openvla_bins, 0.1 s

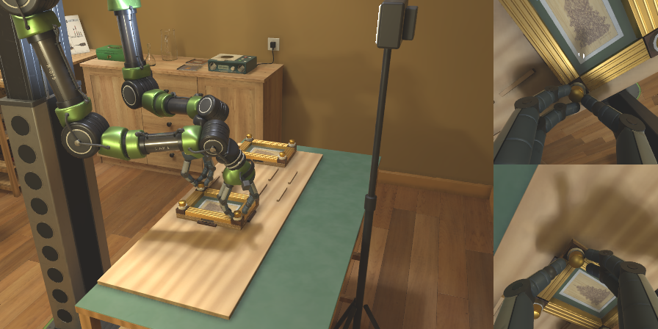R -26 128 1330, -5 91 41, -94 10 -33, 27, tips 0 -23 146, 12 21 147, -12 21 147. L -148 53 1495, 7 89 45, -87 28 -42, 6, tips 0 16 143, 12 -14 148, -12 0 142. Camera 1572, -1 -90 -43

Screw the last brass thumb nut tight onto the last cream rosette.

128 128 128 128 128 128 54 128 128 128 128 128 128 128 128 128 128 128 128 128 128 128 0 128 128 128 128 128 128 128 128 128
